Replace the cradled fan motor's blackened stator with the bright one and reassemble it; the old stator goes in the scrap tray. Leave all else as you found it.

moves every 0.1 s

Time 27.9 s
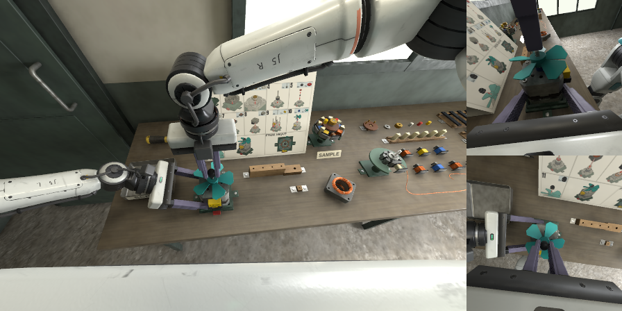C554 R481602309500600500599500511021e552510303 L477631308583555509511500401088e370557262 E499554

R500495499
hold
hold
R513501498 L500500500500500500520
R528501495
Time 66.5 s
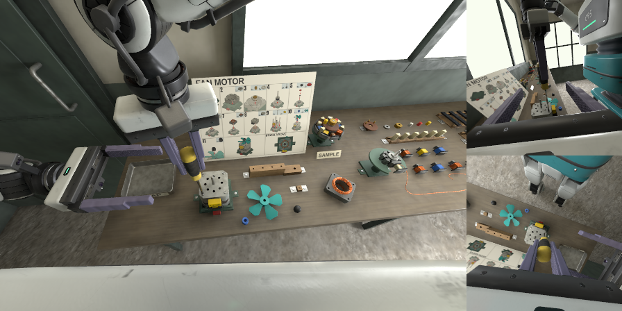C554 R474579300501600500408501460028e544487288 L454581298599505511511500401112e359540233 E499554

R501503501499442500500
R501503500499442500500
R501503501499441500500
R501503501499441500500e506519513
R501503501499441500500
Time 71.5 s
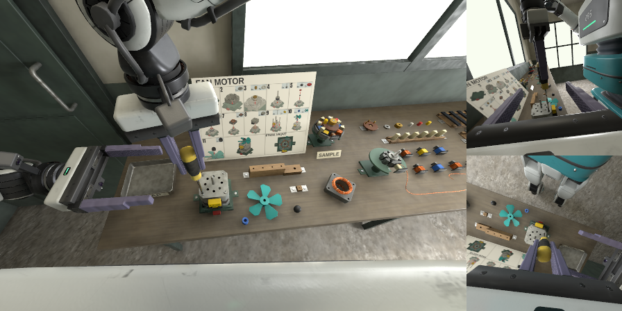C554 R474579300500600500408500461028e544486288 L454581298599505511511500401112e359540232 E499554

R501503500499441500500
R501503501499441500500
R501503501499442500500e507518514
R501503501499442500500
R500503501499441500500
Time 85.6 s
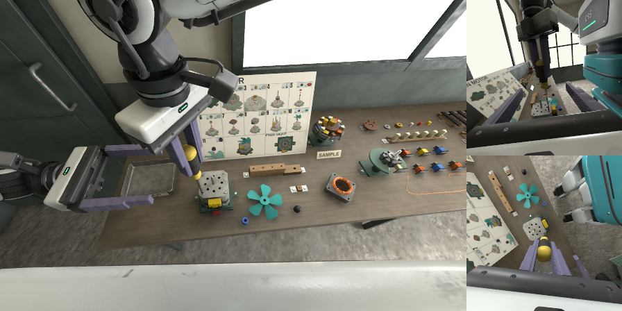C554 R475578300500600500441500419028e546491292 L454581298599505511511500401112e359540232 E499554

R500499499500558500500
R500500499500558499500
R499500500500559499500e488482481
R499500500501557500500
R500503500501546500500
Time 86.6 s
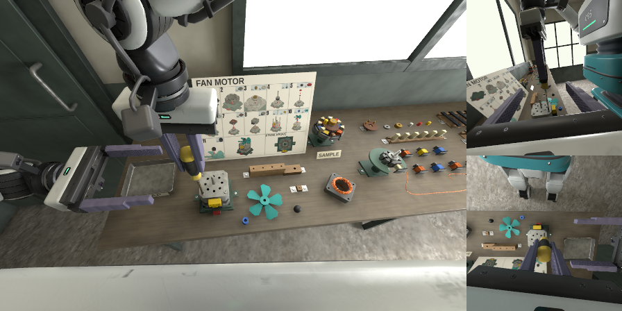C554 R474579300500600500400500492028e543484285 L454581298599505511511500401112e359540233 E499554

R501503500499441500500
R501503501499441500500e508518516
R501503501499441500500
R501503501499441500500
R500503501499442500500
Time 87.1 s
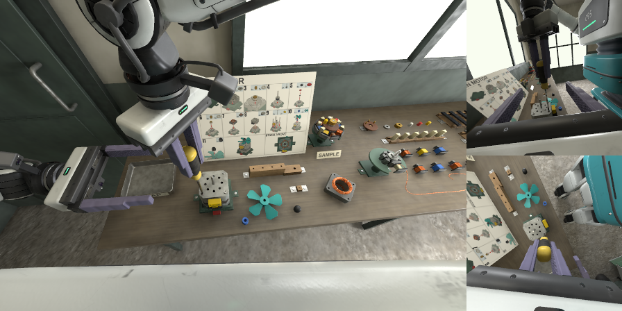C554 R474579300501600500461500408028e547493294 L454581298599505511511500401112e359540233 E499554

R500503501499442500500
R500503500499441500500e505517510
R500503500499441501500
R500503500499441501500
R500503500499442500500
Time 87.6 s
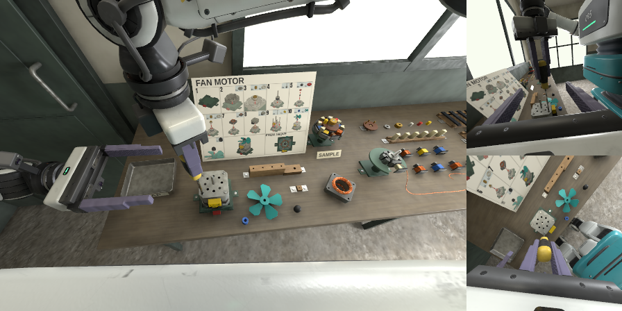C554 R474578300500600501564500423028e549502299 L454581298599505511511500401112e359540232 E499554

R500503500499442500500e501516508
R500503500499441500500
R500503500499441500500
R500503500499442500500
R500503500499442500500e500514505
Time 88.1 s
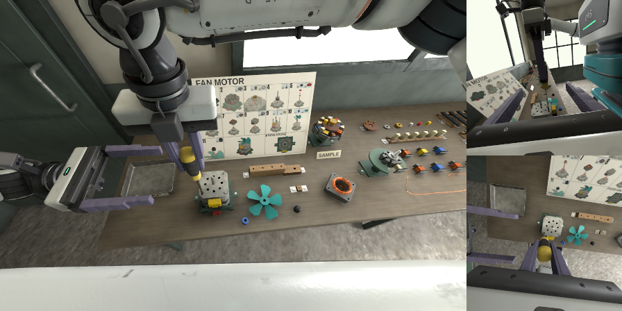C554 R474579300500600501598500521028e549510302 L454581298599505511511500401112e359540233 E499554

R500503500499441500500
R500503499499441500500
R500503499499446500500
R500503500499466500500
R500503500499487499500
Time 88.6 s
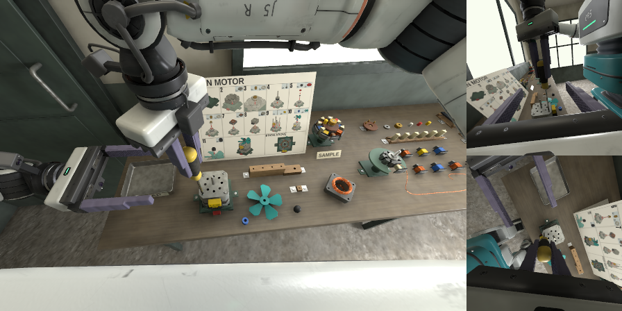C554 R474579300500600500541500591028e549515304 L454581298599505511511500401112e359540233 E499554

hold
hold
R501498500499506500500
R501493500499516500500
R500493501499532500500e501490497
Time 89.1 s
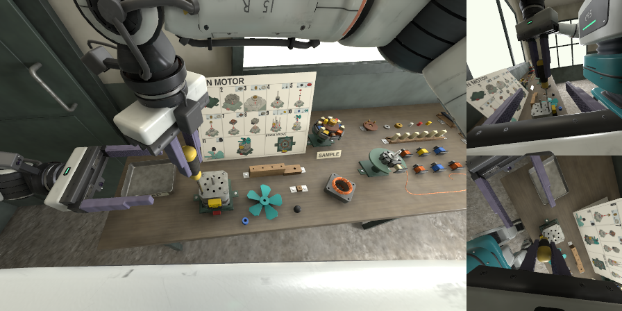C554 R474578300500600500550500587028e549514304 L454581298599505511511500401112e359540232 E499554

R500497503500546500500e501487496
R500499506501552500500
R500499507500554500500
R500500508500554500500
R500500509500554500500
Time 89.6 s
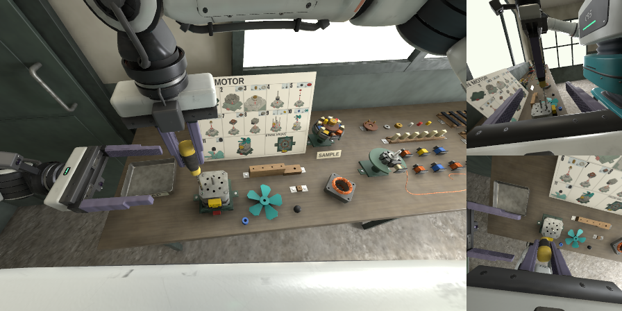C554 R474577303501600499600500509028e549509302 L454581298599505511511500401112e359540232 E499554

R499500510500554500500e499488495
R499500511500554500500e498486494
R499499511501554500500
R499500511501554500500
R499500511500555500500
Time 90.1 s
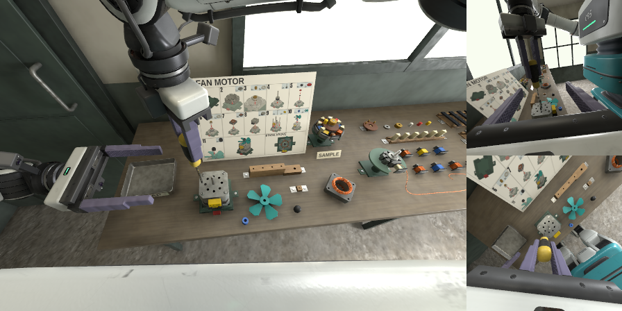C554 R473577308500600500566500425028e547503299 L454581298599505511511500401112e359540232 E499554

R499500511500555500500
R500499511501554499500
R499500509501554500500e494488492
R499500507500554500500e494487491
R499499506500554500500
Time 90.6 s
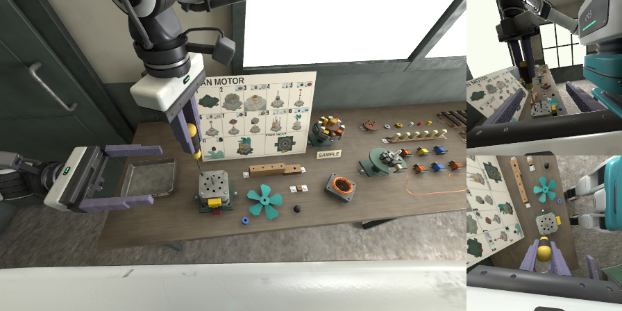C554 R473577314500600499459500409028e544497296 L454581298599505511511500401112e359540232 E499554

R500499505501554500500
R500500503501554500500
R499500501500554500500
R499501500500554500500
R499501500500554500500e490486487
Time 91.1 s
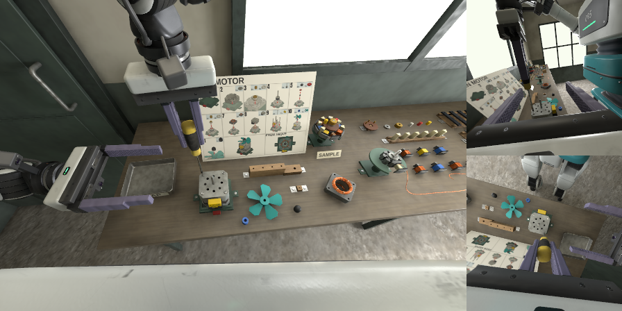C554 R473577315500600500401500489028e541491291 L454581298599505511511500401112e359540232 E499554

R500501499500554499500
R500500500500554499500
R499501500500554500500e494494493
R500501500501554500500e498498499
R500501500500550499500
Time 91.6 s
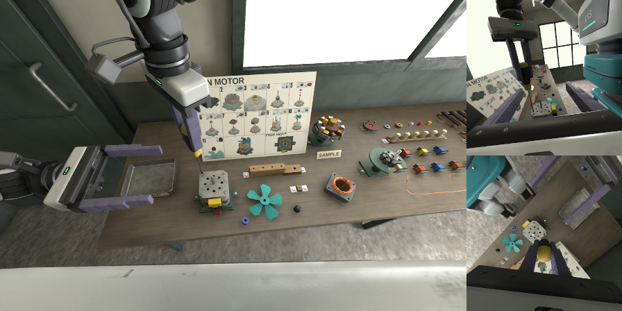C554 R472578315500600500440500580028e537486286 L454581298599505511511500401112e359540232 E499554

R500500500500531500500e497499498
R500500500500511500500
hold
hold
hold
hold
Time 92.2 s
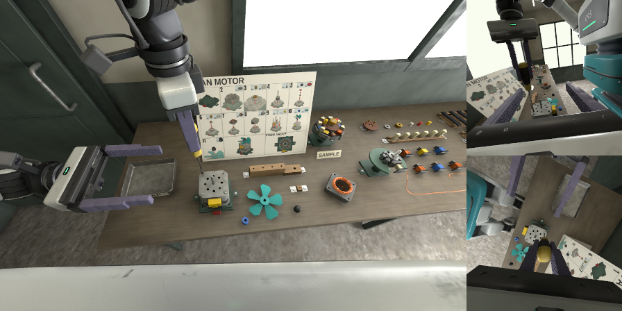C554 R472578315500600500465501594028e536486285 L454581298599505511511500401112e359540232 E499554

hold
R500500500
R499501500
R499506500
R500509500501495500500
R501506500501475501500
R501504500500453500500
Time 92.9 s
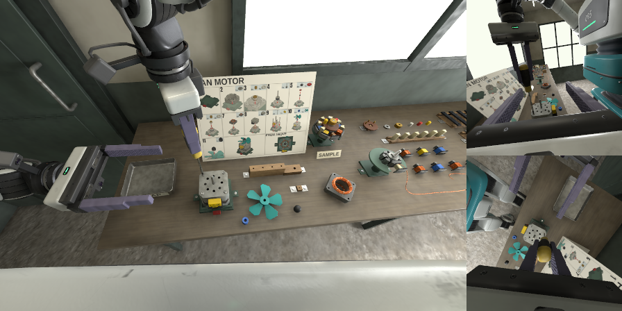C554 R472579316500600501450499586028e537487287 L454581298599505511511500401112e359540233 E499554

R500504501499443500500
R500504501499441500500
R501504500500441500500
R501504500500441501500
R501504501500440500500
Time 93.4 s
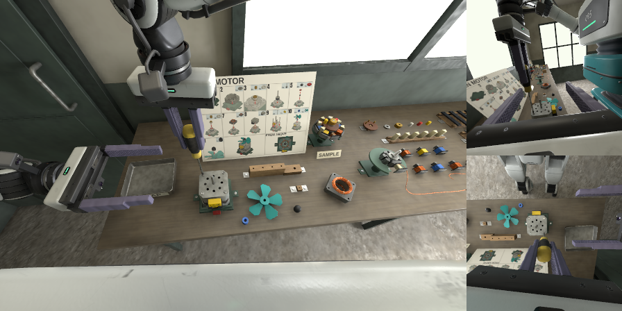C554 R472579315500600501400500506028e542495294 L454581298599505511511500401112e359540233 E499554

R500503501500440500500e505513509
R500503501500441500500
R500503501500441500500
R500503501499440500500
R500503501499441501500
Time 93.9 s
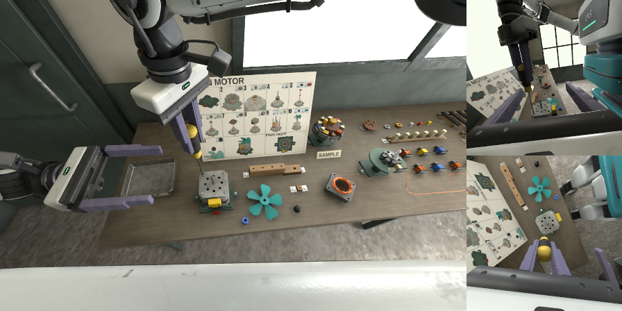C554 R473579316501600500462501407028e545502299 L454581298599505511511500401112e359540232 E499554

R500503501499441501500
R499503501500441500500e502511505
R499503500500441500500
R499503500499440500500
R499503500499440500500
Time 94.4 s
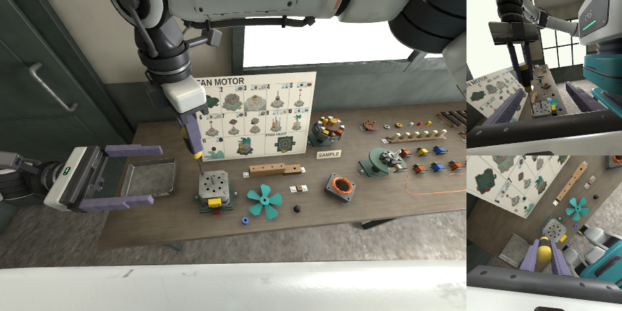C554 R473580316501600501567500425028e546509302 L454581298599505511511500401112e359540233 E499554

R499503500499441501500
R499503500499441501500
R499503500499441500500e501507502
R499503499499441500500
R499503499500441500500
